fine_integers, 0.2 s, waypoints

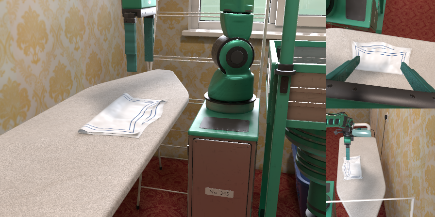R 470 279 992, 0 0 -100, 0 100 0, 128. Camera 172 1146 1171, 25 -91 -32, -96 -26 0
47021,27910,99168,41,31375,-33,12800

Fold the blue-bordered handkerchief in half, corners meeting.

done
